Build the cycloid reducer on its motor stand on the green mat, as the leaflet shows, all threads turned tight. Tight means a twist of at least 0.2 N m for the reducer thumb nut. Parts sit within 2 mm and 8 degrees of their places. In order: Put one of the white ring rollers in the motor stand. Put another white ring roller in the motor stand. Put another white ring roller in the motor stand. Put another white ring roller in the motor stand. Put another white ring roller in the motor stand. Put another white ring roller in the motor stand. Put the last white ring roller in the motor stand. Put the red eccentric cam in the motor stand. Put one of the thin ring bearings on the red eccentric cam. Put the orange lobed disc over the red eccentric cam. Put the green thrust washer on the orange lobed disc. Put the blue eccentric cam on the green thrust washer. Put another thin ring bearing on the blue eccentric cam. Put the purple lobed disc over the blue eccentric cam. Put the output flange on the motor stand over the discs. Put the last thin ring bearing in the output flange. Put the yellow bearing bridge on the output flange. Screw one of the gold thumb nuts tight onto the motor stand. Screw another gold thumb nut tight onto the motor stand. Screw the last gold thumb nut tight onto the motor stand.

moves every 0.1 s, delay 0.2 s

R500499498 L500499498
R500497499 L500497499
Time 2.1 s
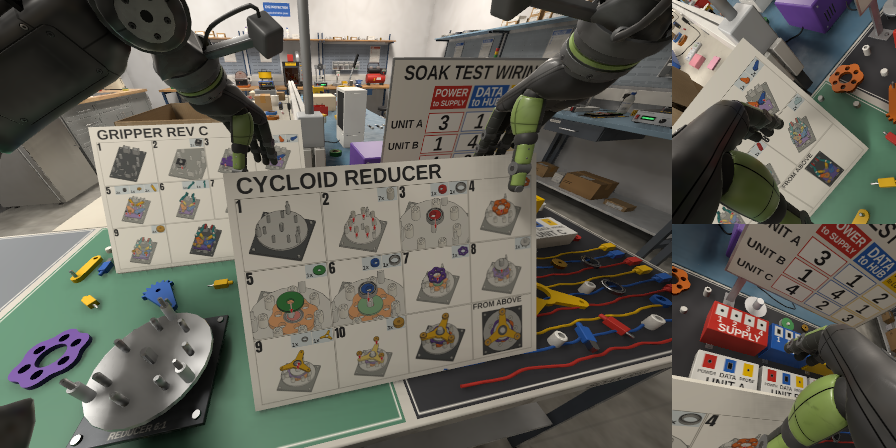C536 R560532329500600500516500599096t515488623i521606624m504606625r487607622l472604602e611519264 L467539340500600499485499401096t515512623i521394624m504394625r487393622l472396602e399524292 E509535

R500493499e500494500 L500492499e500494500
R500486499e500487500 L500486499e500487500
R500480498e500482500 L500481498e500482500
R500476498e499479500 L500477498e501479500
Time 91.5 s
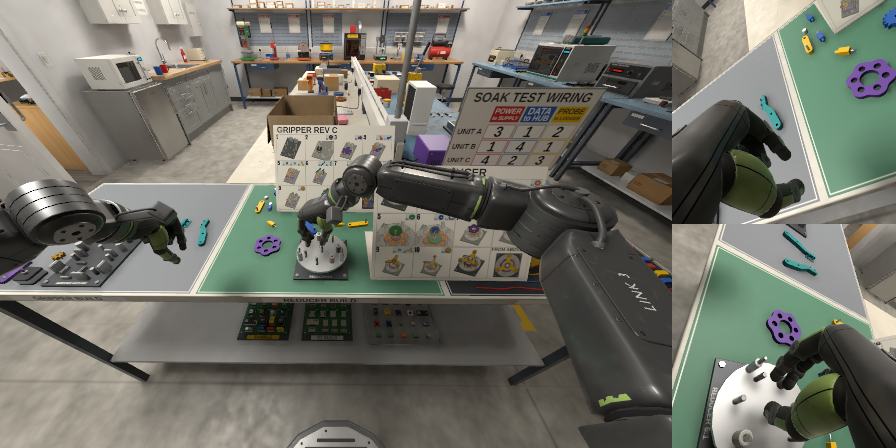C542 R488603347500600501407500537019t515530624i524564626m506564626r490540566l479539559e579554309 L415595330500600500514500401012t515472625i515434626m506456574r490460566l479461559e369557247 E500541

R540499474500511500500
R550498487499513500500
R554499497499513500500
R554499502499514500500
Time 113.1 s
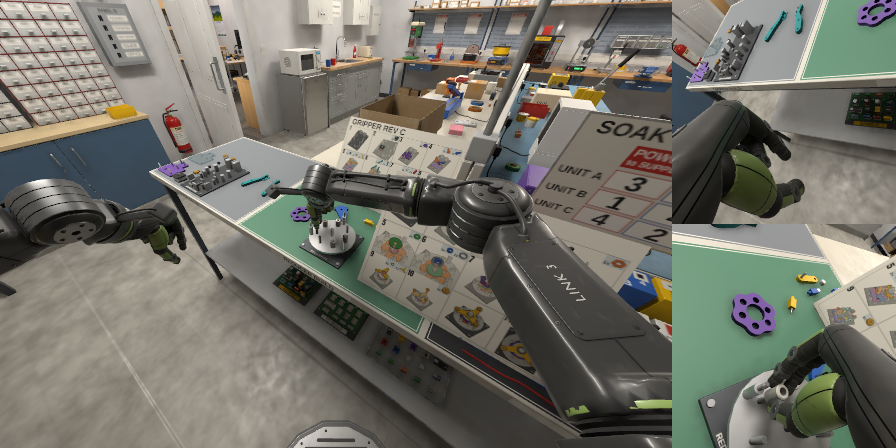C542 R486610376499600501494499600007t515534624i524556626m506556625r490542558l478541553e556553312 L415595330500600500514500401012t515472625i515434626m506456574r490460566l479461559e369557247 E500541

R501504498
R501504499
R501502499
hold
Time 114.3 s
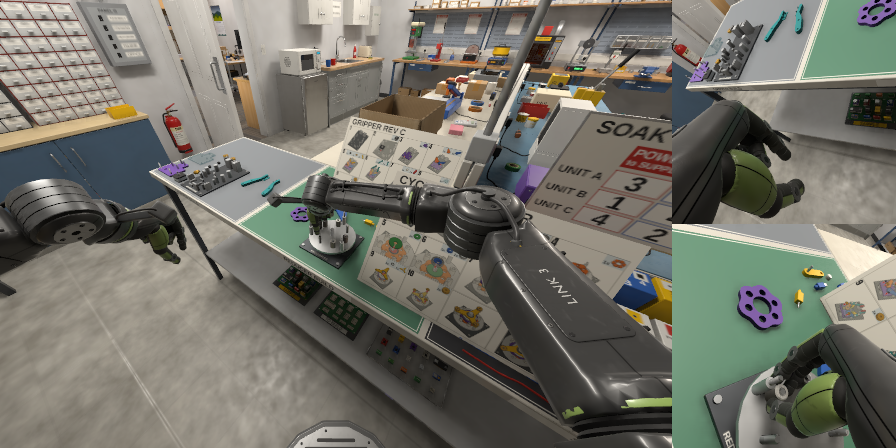C542 R486616376499600501494499600007t515534624i524556626m506556625r490542558l478541553e555557312 L415595330500600500514500401012t515472625i515434626m506456574r490460566l479461559e369557248 E500541

Rt501507498i499495498m500499500
Rt501508498r500500499l501501499
Rt501507499i499496499l500501499
Rt500502500i500499500l500500499
Rt500499500i500501500m500501500r500500501l500499501
Rt500497500i500504500m500503500r500500501
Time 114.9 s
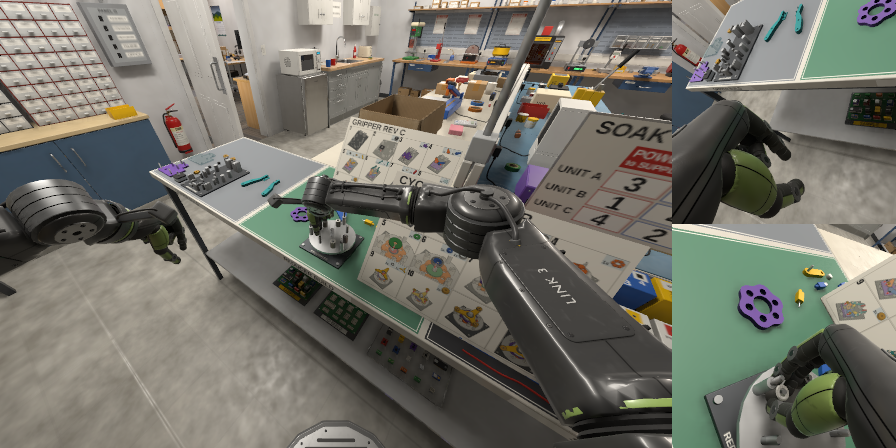C542 R486617376499600501494498600008t515533625i524556626m506556625r490542558l478541552e555556312 L415595330500600500514500401012t515472625i515434626m506456574r490460566l479461559e369557248 E500541

Rt500496500i500505500m500505500
R501499498
Ri500505500m500504500r500500501
Rt500501500m500503500r500500502l500500502
Rl500500503
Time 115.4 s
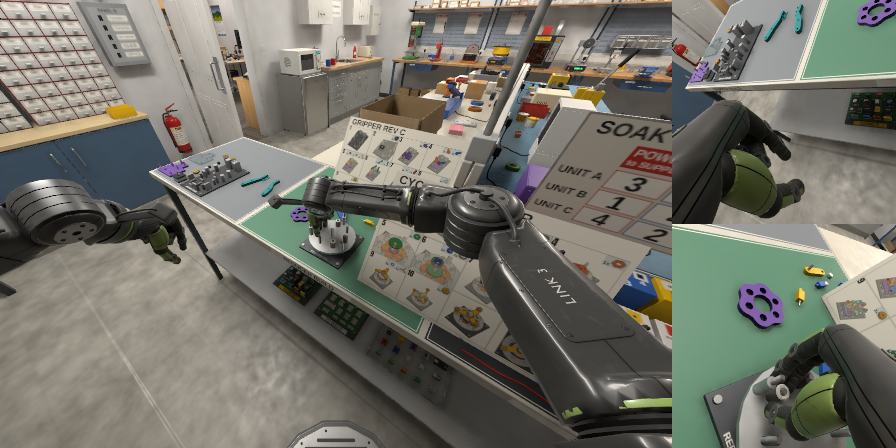C542 R486617376499600501494499600016t515529625i524560626m506560625r490542558l478540553e555556312 L415595330500600500514500401012t515472625i515434626m506456574r490460566l479461559e369557247 E500541

Rr500497504l500500503
R501497499m500501500r500498504l500500503
R501485499r500499504
R501471499r500500502
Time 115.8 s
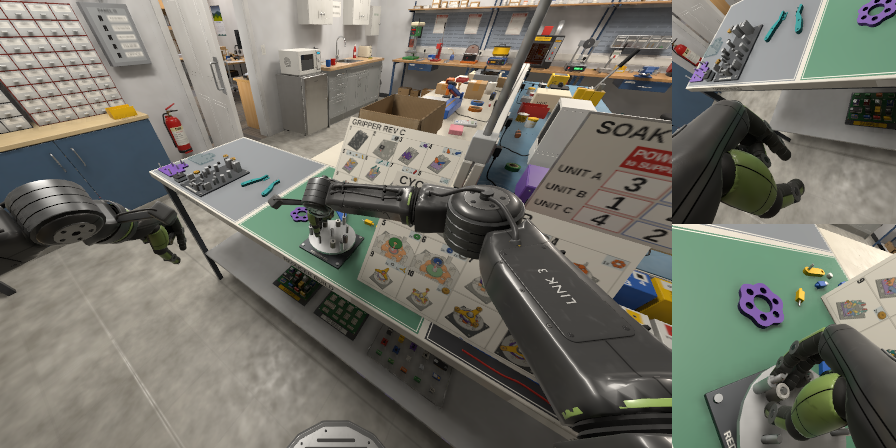C542 R486617376499600501494499600018t515530625i524564626m506563625r490542561l478540556e555556312 L415595330500600500514500401012t515472625i515434626m506456574r490460566l479461560e369557247 E500541

R501458499r500500502l501500501
R501449499
R502445500e497472497
R502445500l500499501e494471496
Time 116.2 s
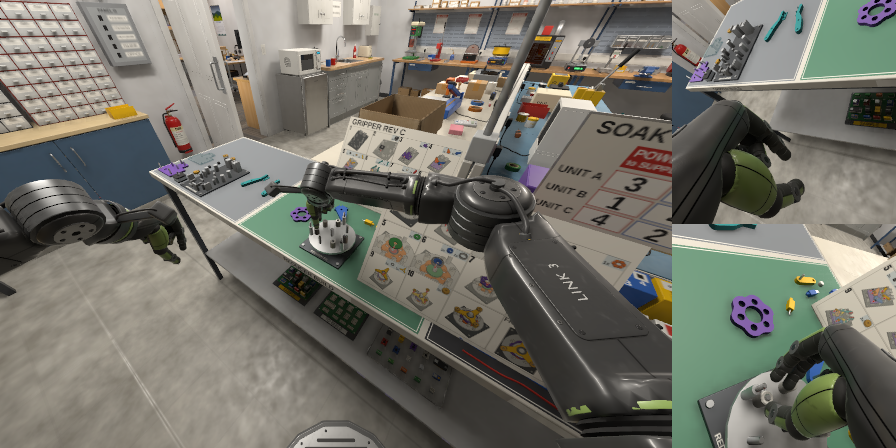C542 R486606375499600501494498600019t515530625i524564626m506564625r490540565l478540558e556551312 L415595330500600500514500401012t515472625i515434626m506456574r490460566l479461560e369557247 E500541

R501444499e493473495
R501446499e492476494
R501445499e489476493
R503447498e489477492
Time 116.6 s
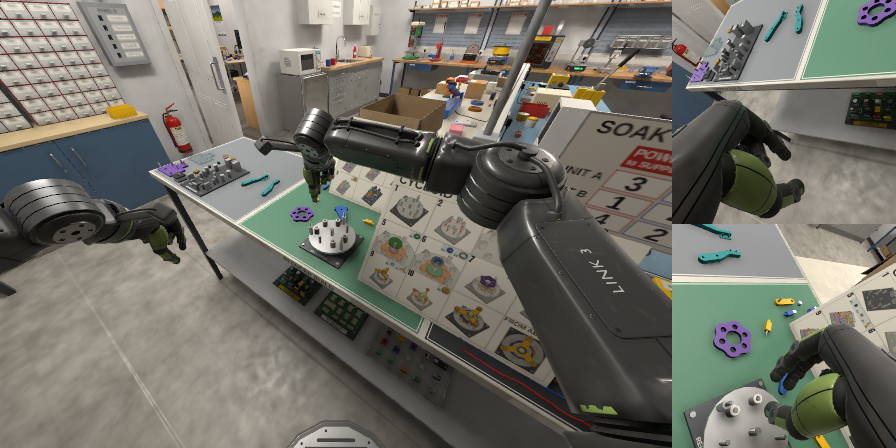C542 R486582376499600501494499600019t515530625i524564626m506564625r490540566l478539559e555539310 L415594330500600500514500401012t515472625i515434626m506456574r490460566l479461559e369557247 E500541

R514453495500501500500e501479493
R527462492500502500500e516482494
R541478489500503500500e534489495
R551493487500504500500e546496495
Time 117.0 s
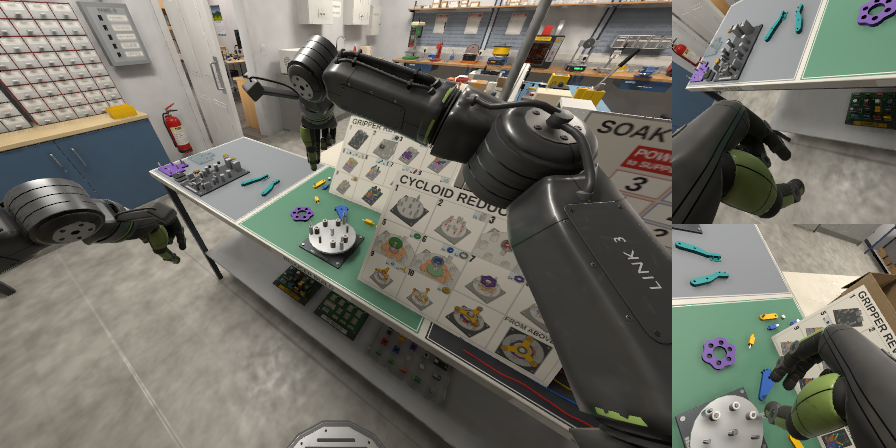C542 R489560375499600501495499600019t515530625i524564626m506564625r490540566l478539559e554528307 L415594330500600500514500401012t515472625i515434626m506456574r490460566l479461560e369557247 E500541

R554498486500505500500e549499492
R554499485500505500500e546501490
R553500485499504500500e544503488
R553499485499504499500e542503485
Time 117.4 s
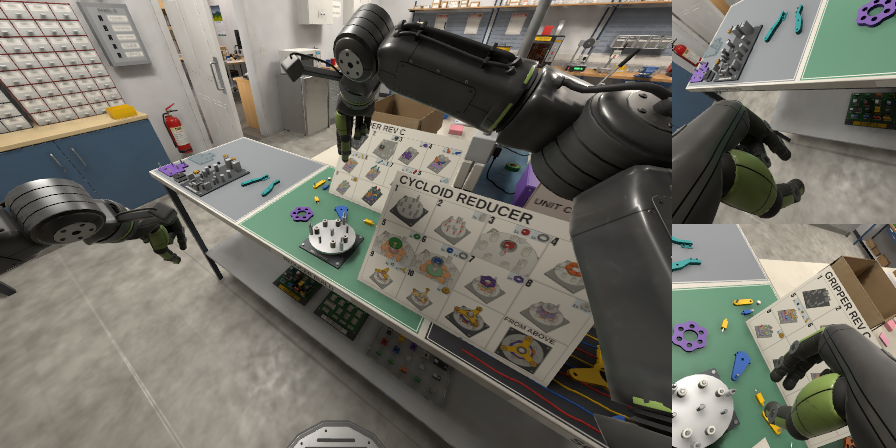C542 R508554370499600502501498600019t515530625i524564626m506564625r490540566l478539559e573525304 L415594330500600500514500401012t515472625i515434626m506456574r490460566l479461559e369557248 E500541

R553499485499505499500e541504482
R554500485499505500500e540506480
R554499485500504500500e538507478
R553499486500504500500e535508477
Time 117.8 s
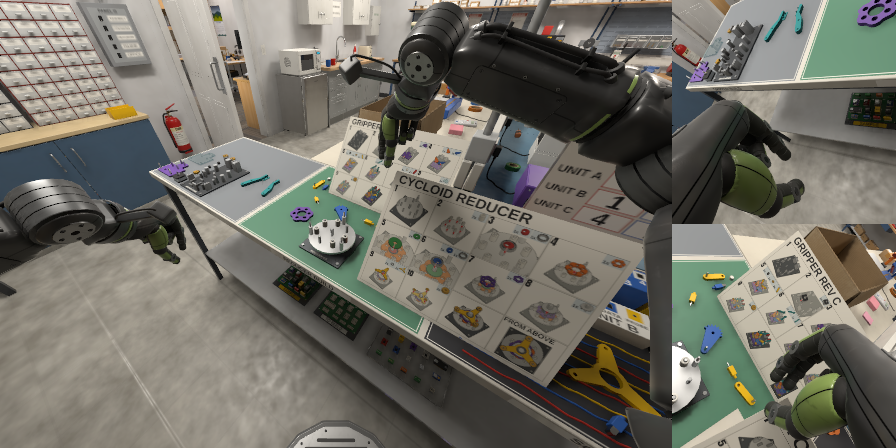C542 R531554364500600501507499600019t515530625i524564626m506564625r490540566l478539559e592526297 L415595330500600500514500401012t515472625i515434626m506456574r490460566l479461559e369557247 E500541

R553499486499505500500e532508476
R553499485499505500500e530509475
R553499485500504499500e529510473
R553499485500504499500e526510472
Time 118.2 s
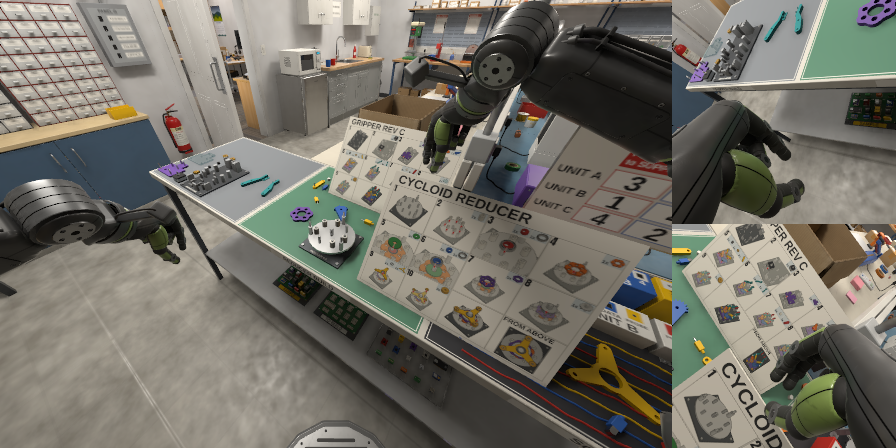C542 R554554358499600501514499599019t515530625i524564626m506564625r490540566l478539559e608530286 L414595330500600500514500401012t515472625i515434626m506456574r490460566l479461559e368557247 E500541

R553499485499505500500
R552500485499505500500
R552499486500504500500
R552499486500504500500
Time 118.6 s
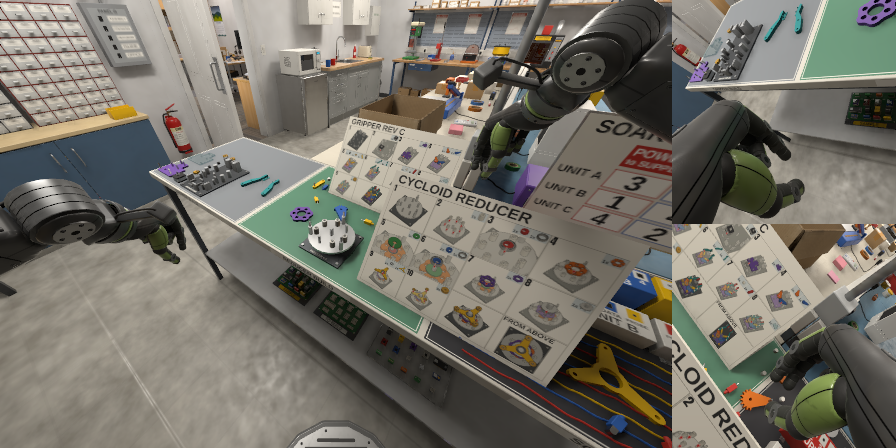C542 R578554352500600501521499598019t515530625i524564626m506564625r490540566l478539559e620535274 L414594330500600500514500401012t515472625i515434626m506456574r490460566l479461559e368557248 E500541

R553499485500505500500
R552499485500505499500
R553499485499505499500e510508477
R552499485499504500500e508506479
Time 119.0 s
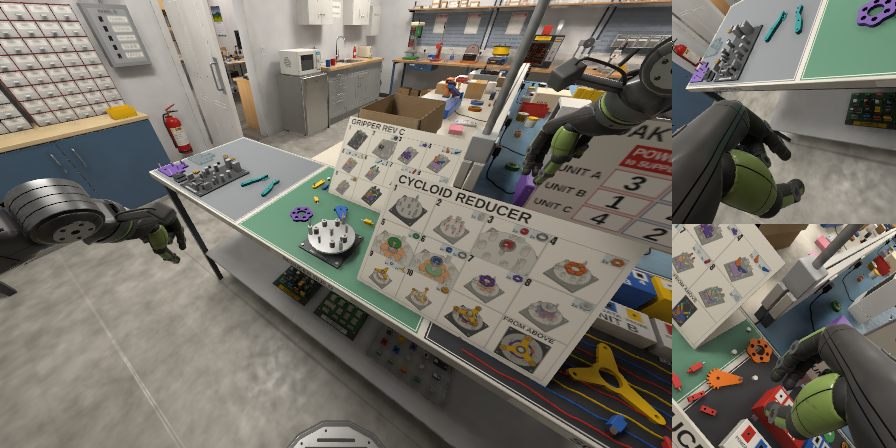C542 R600554346499600501528499596019t515530625i524564626m506564625r490540566l478539559e628541262 L414594330500600500514500401012t515472625i515434626m506456574r490460566l479461559e368557248 E500541

R552499485500504500500
R551499485500505499500
R552499485500505499500
R552499485500505500500
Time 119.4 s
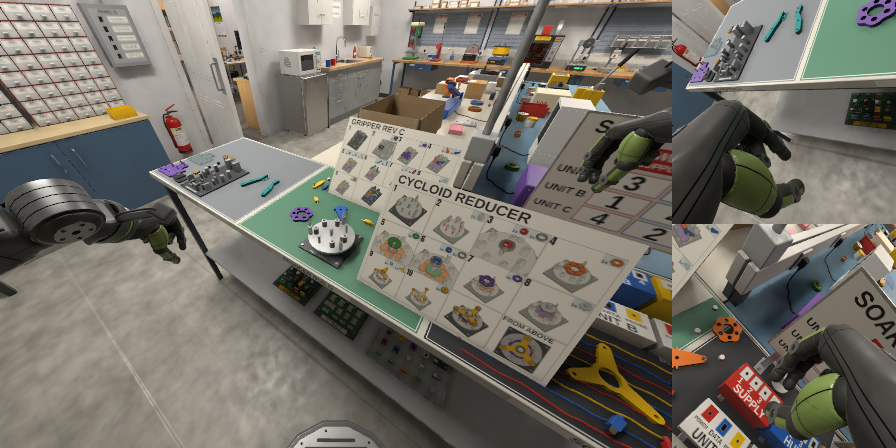C542 R624555340499600500534500594019t515530625i524564626m506564625r490540566l478539559e632545253 L414594330500600500514500401012t515472625i515434626m506456574r490460566l479461559e368557248 E500541

R552499485500505500500
R550501486500504499500
R546509487500504499500
R538521489500503499500
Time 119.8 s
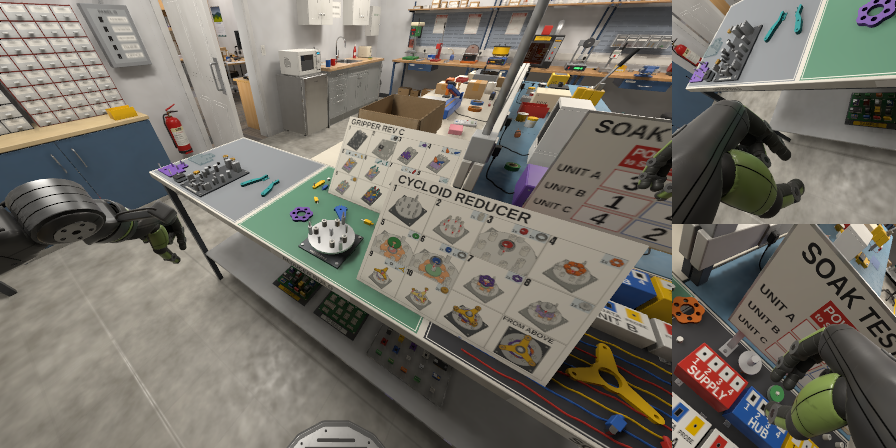C542 R647555334499600500541500591019t515530625i524564626m506564625r490540566l478539559e633547248 L414594330500600500514500401012t515472625i515434626m506456574r490460566l479461559e368557248 E500541

R522536492500502499500
R507548496
R500552498
R498552499
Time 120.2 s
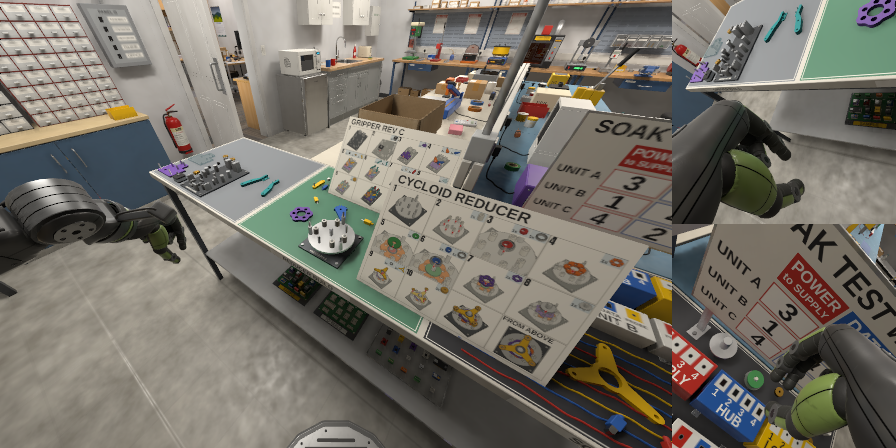C542 R663564330500600500545500589019t515530625i524564626m506564625r490540566l478539559e634551244 L414594330500600500514500401012t515472625i515434626m506456574r490460566l479461559e368557248 E500541

R498551499
R499549499
R499540499
R499529499
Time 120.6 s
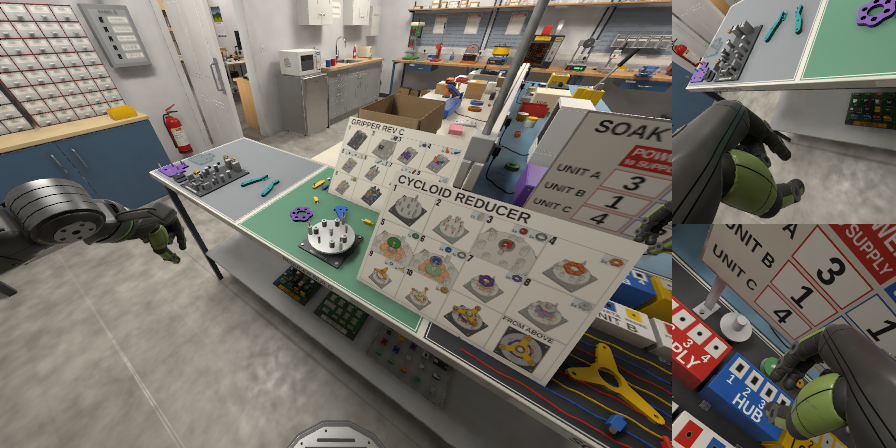C542 R663588330500600499545500589019t515530625i524564626m506564625r490540566l478539559e635556236 L414594330500600500514500401012t515472625i515434626m506456574r490460566l479461559e368557248 E500541

R499514499
R499503499
hold
hold
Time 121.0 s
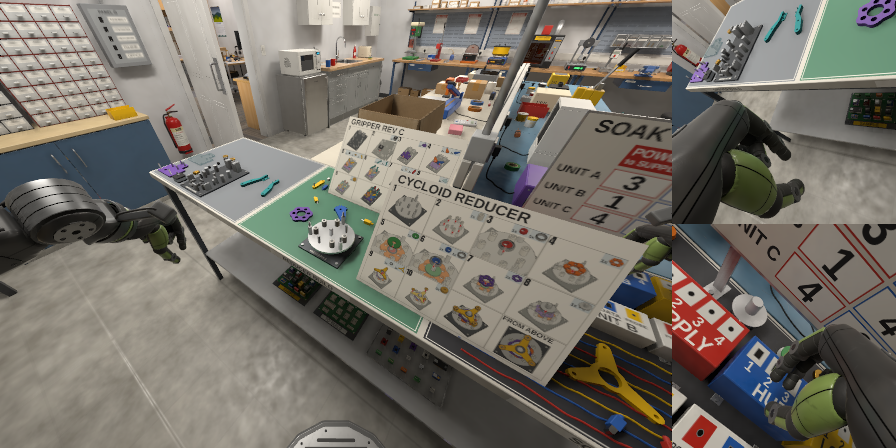C542 R663602330500600500545500589019t515530625i524564626m506564625r490540566l478539559e635557234 L414594330500600500514500401012t515472625i515434626m506456574r490460566l479461559e368557248 E500541

hold
hold
R498498500
hold
R498498500
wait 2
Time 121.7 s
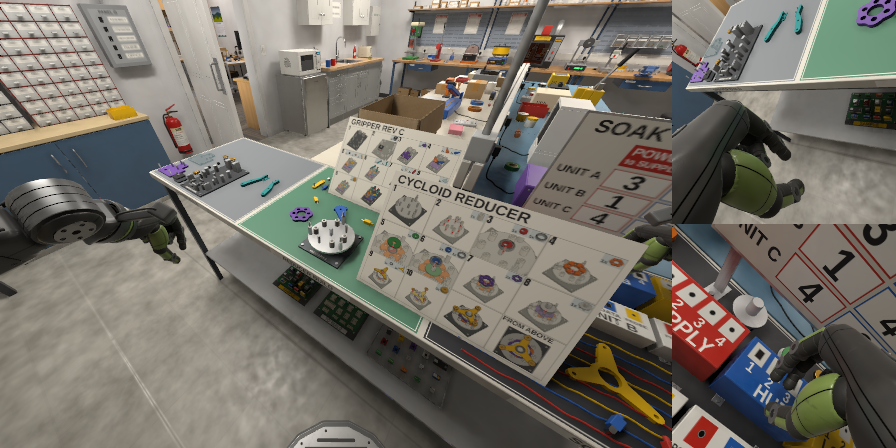C542 R663602330500600500545500589019t515530625i524564626m506564625r490540566l478539559e635557234 L414594330500600500514500401012t515472625i515434626m506456574r490460566l479461559e368557248 E500541

hold
B498496500
B493487500
B488476500
B483466500
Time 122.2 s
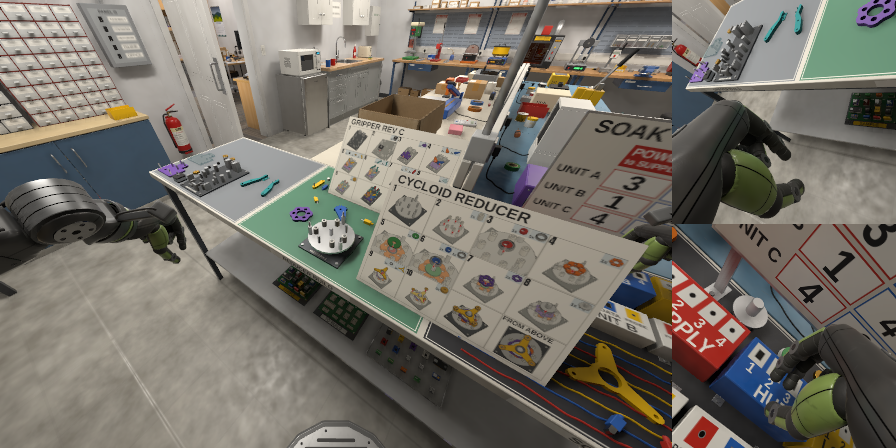C542 R663601330500600500545500589019t515530625i524564626m506564625r490540566l478539559e636557234 L415595330500600500514500401012t515472625i515434626m506456574r490460566l479461560e369557248 E500541

B479458500
B476451501
B474446501
B472444500
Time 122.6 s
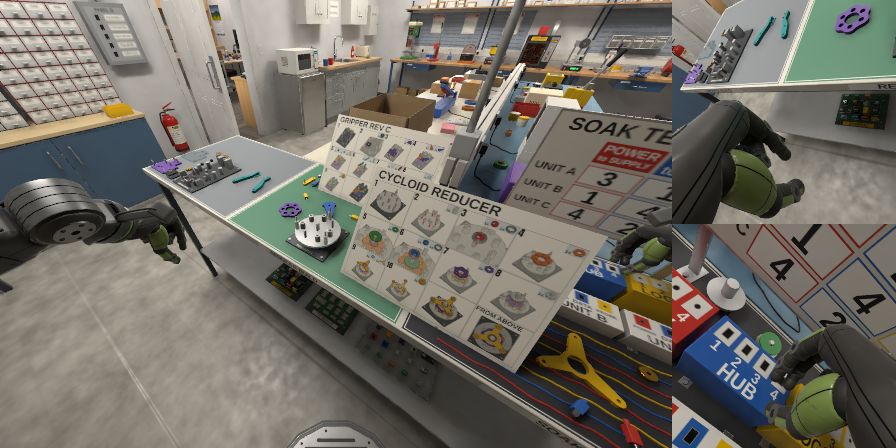C542 R664601330500600500545500589019t515530625i524564626m506564625r490540566l478539559e636557233 L415594330500600500514500401012t515472625i515434626m506456574r490460566l479461559e369557248 E500541

B471442500
B472442500
B473444501
B475449501
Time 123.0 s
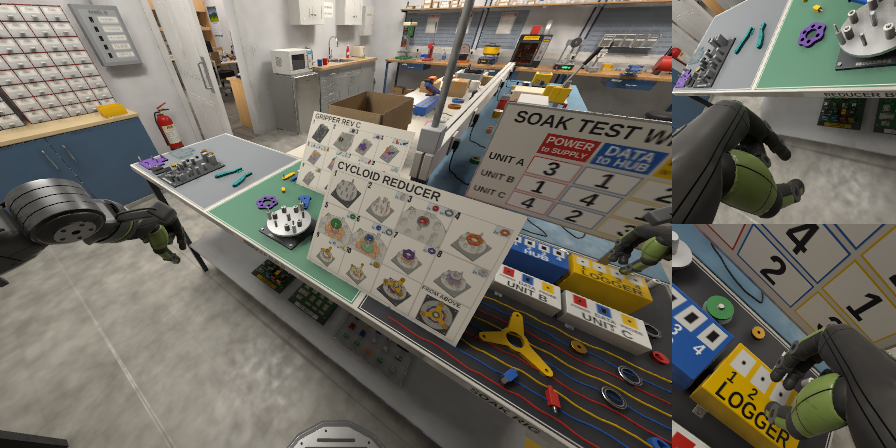C542 R663602330500600500545500589019t515530625i524564626m506564625r490540566l478539559e635557234 L414594330500600500514500401012t515472625i515434626m506456574r490460566l479461559e368557248 E500541

B477454500
B481462500
B486471500
R496498501500500500500 B491481500
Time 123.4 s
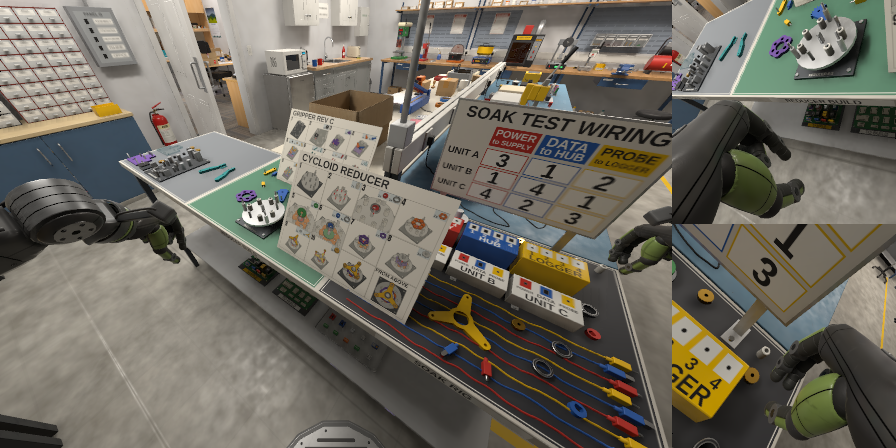C542 R662602330500600500545500589019t515530625i524564626m506564625r490540566l478539559e634557235 L414594330500600500514500401012t515472625i515434626m506456574r490460566l479461560e367557248 E500541

R497498502 B495491500
hold
hold
hold
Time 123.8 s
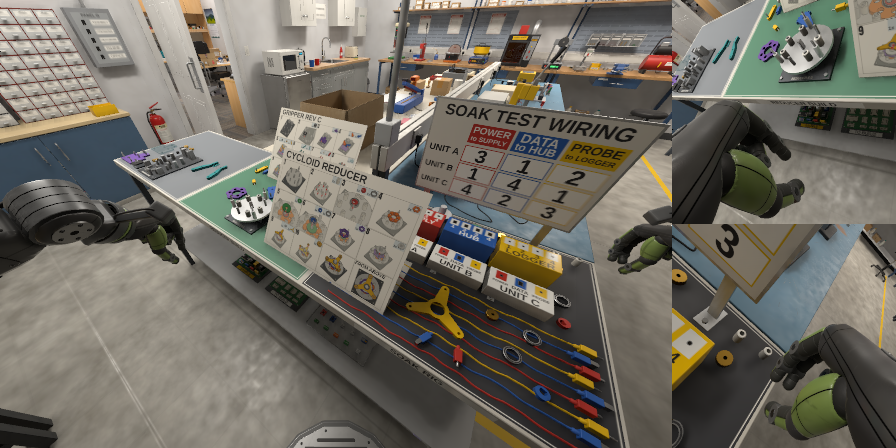C542 R662602330499600500545500589019t515530625i524564626m506564625r490540566l478539559e633557235 L413594330500600500514500401012t515472625i515434626m506456574r490460566l479461559e366557248 E500541

hold
hold
hold
hold
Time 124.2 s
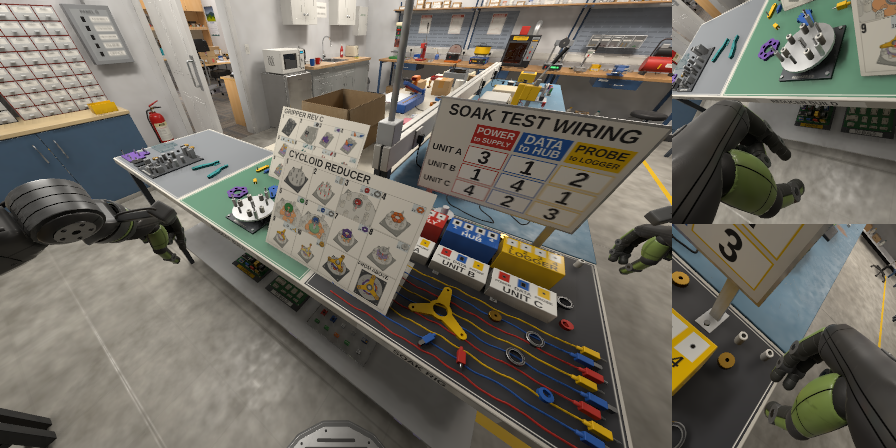C542 R663601330500600500545500589019t515530625i524564626m506564625r490540566l478539559e636557234 L415595330500600500514500401012t515472625i515434626m506456574r490460566l479461559e369557248 E500541

hold
R503504507t500498500i500502500m500502500
R510511515t500495500i500505500m500505500
R515518523i500504500
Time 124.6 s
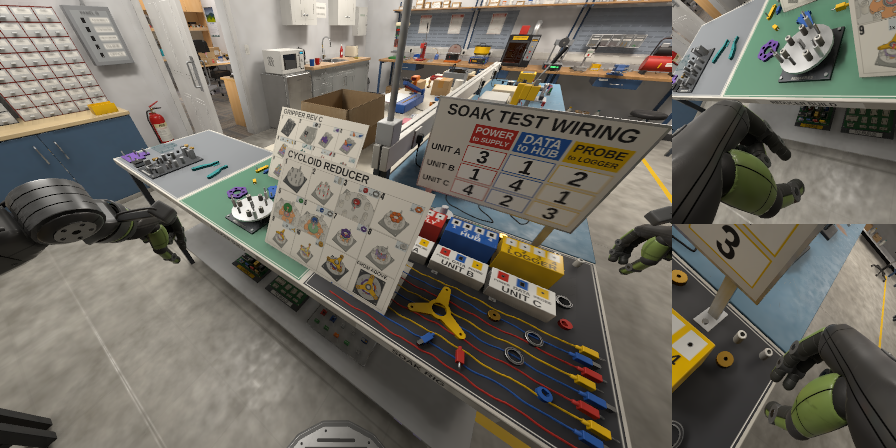C542 R663602330500600500545500589019t515530625i524564626m506564625r490540566l478539559e635557234 L414594330500600500514500401012t515472625i515434626m506456574r490460566l479461559e368557248 E500541

R518522529
R517521528
R515519524
R511515517
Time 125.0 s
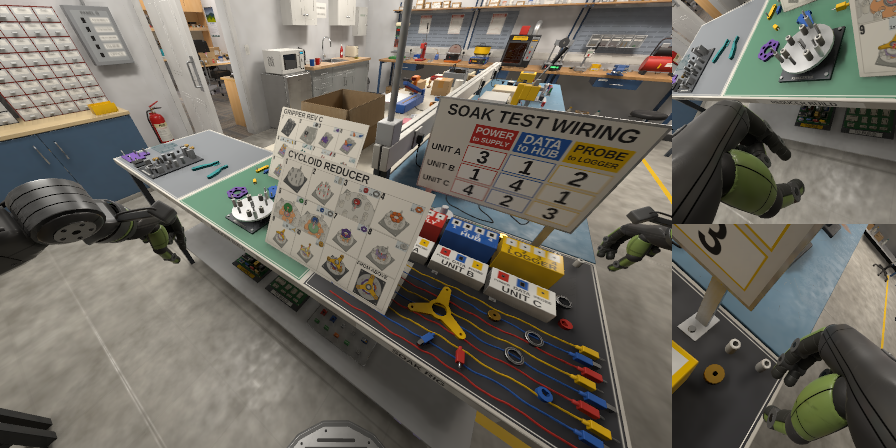C542 R669609340499600500545501589028t515525625i524568626m506568625r490540566l478539559e634556247 L414594330500600500514500401012t515472625i515434626m506456574r490460566l479461559e368557248 E500541

R507510511
R504504505
hold
hold
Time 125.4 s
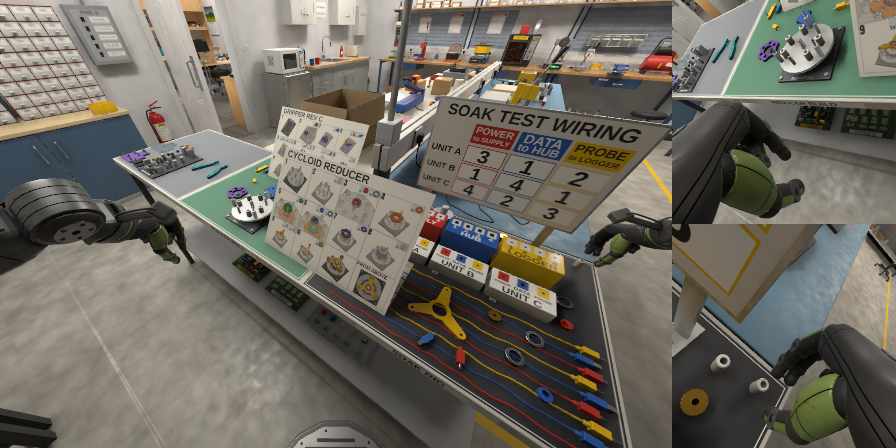C542 R674616348499600500545501589028t515525625i524568626m506568625r490540566l478539559e630558259 L414594330500600500514500401012t515472625i515434626m506456574r490460566l479461559e368557248 E500541

hold
R497505504500498499500
R495511508500496499500
R495514507500496500500
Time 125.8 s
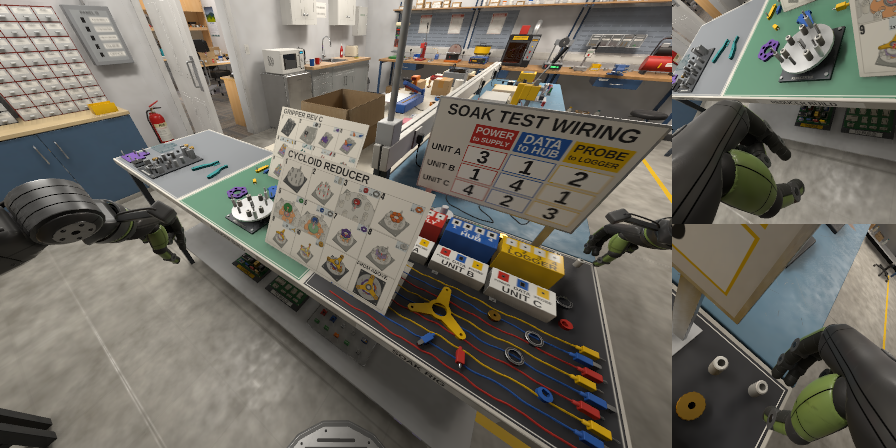C542 R675617349500600500545500589028t515525625i524568626m506568625r490540566l478539559e630559260 L414594330500600500514500401012t515472625i515434626m506456574r490460566l479461559e368557248 E500541

R497514503
R499512500500499500500
R499509499
hold
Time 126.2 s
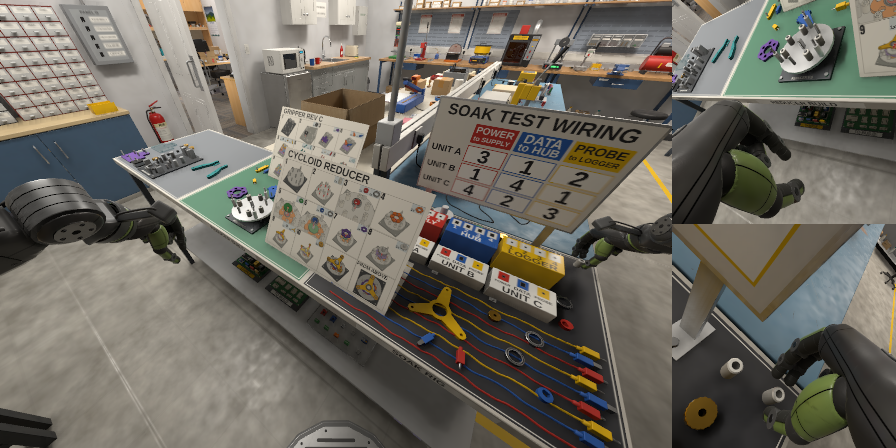C542 R673624352500600500541500591028t515525625i524568626m506568625r490540566l478539559e628561264 L414594330500600500514500401012t515472625i515434626m506456574r490460566l479461559e368557248 E500541

hold
hold
Rt500508500i500494500m500495500
hold
Ri500494500m500495500
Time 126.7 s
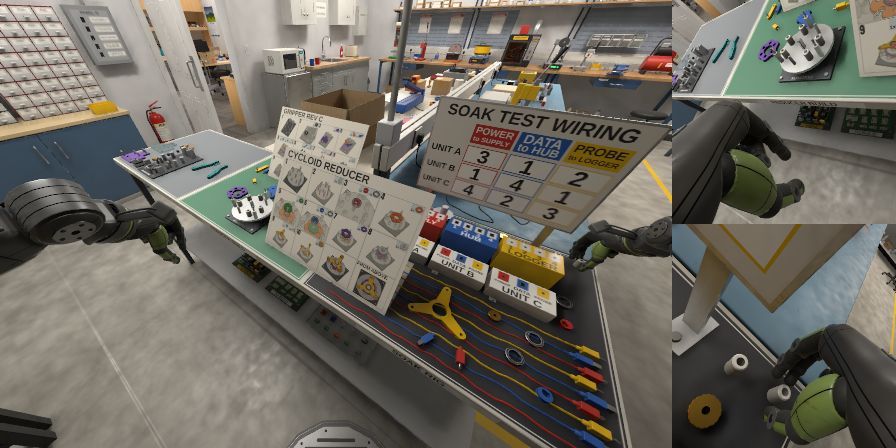C542 R673626352500600500540500592028t515525625i524568626m506568625r490540566l478539559e628563265 L414594330500600500514500401012t515472625i515434626m506456574r490460566l479461559e368557248 E500541

Rt500506500i500494500m500495500
Rt500505500i500494500m500495500
Rt500505500i500494500m500495500
Rt500502500i500493500m500495500
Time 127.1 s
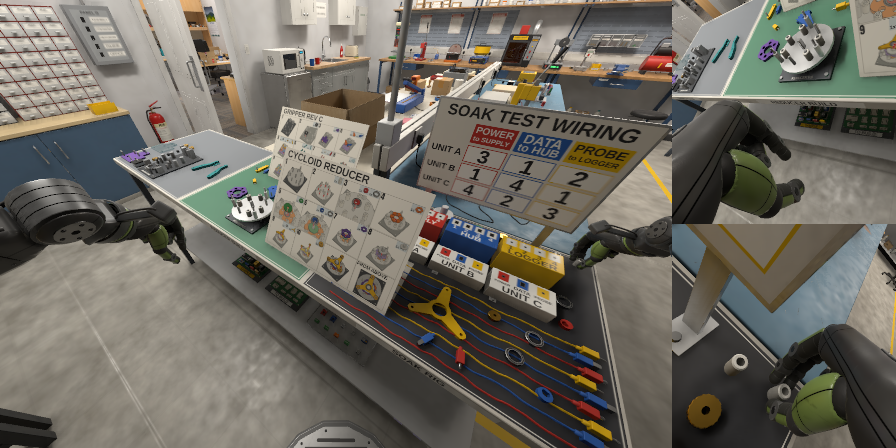C542 R673626352500600500540500592012t515534625i524560626m506562625r490540566l478539559e628563265 L414594330500600500514500401012t515472625i515434626m506456574r490460566l479461559e368557248 E500541

Rt501505498i499498499m500499499
Rt501510496i499497498m500497498r500500498l501500498
Rt501512496r500500497
Ri499495498m500496498l501501497
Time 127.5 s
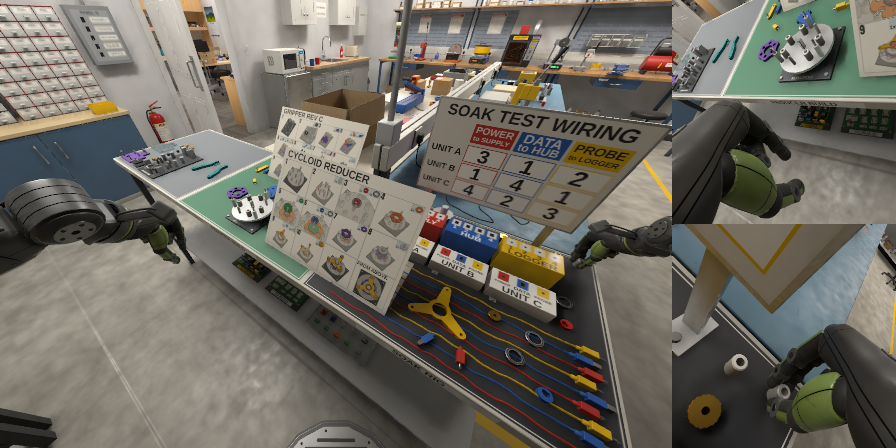C542 R673626352500600500540500592008t515535625i524556626m506559626r490540566l478539559e628562265 L414594330500600500514500401012t515472625i515434626m506456574r490460566l479461560e368557248 E500541

Rt501509498m500495498r500500497
Rr500500497l501500498
Rl500500498
Rt501509497r500500497l500500498
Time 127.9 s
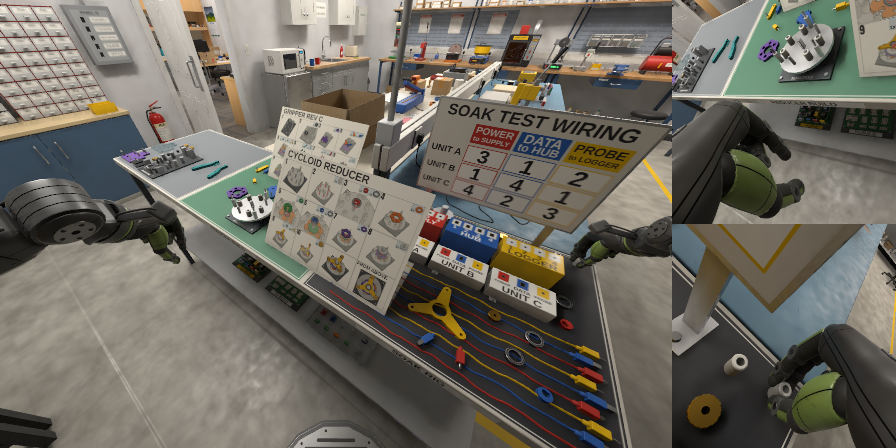C542 R673626352500600500540500592007t515537624i524557626m506560625r490540562l479540556e628563265 L414594330500600500514500401012t515472625i515434626m506456574r490460566l479461559e368557248 E500541

R499493499
R499484499r500501497l500501498
R495474495
R487469486500501500500
